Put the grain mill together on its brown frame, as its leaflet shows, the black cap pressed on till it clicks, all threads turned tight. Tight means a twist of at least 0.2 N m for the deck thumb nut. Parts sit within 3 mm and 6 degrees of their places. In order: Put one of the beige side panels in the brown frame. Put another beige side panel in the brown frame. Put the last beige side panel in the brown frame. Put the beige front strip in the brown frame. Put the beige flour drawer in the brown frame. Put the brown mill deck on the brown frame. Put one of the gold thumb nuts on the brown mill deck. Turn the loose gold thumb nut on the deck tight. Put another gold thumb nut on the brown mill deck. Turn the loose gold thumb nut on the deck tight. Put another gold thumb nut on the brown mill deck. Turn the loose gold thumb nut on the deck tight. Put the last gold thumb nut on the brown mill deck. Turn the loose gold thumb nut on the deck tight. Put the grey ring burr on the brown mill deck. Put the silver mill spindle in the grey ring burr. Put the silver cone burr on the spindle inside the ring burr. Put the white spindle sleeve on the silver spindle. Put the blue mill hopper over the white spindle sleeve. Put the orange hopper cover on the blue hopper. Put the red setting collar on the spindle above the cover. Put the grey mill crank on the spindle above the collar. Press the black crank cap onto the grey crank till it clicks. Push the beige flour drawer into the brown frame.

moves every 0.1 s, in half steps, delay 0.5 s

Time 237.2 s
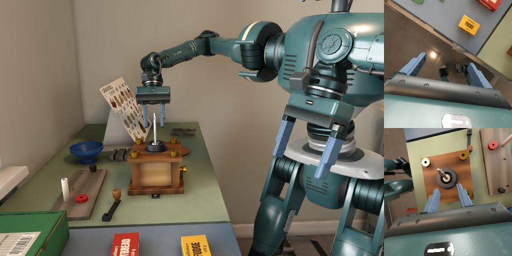C516 R465564483505589455401500489041e515501558 L548555378471595488462500593101e613508328

R416500396500552500500
R411502399500544500500
R408508406501534502500e430526395
R404524427501510502500e444522397
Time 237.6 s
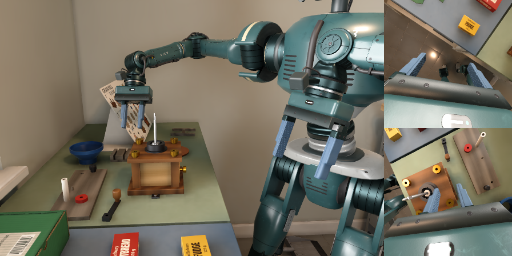C516 R445563466489590458403500526041e499505547 L548555378471595488462500592101e613508328

R404542447501488502500e455520402
R429572471500482500500e470528423
R457586485500484503500e488538450
R481578494e496530471
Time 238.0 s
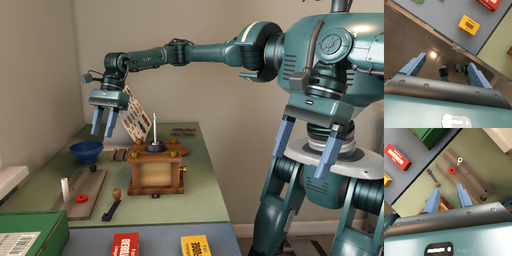C516 R429564448479590463415501552041e482511527 L548555378471595488462500592101e613508328

R493556498
R499528498500498500500
hold
hold
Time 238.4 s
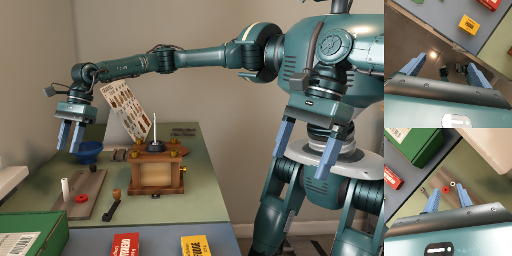C516 R411577439481591462411501546041e475517511 L548555378471595488462500593101e613508328

hold
R501530502500502500489
R501556502
R501562502
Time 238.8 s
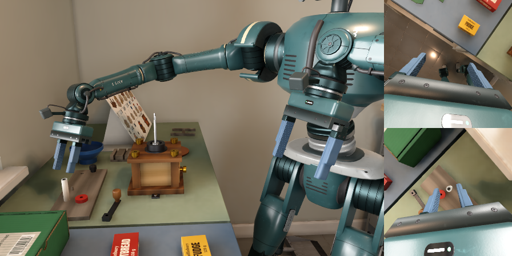C516 R410584439482591462410501544041e475520508 L548555378471595488462500593101e613508328

R500548500
R502528499
hold
hold
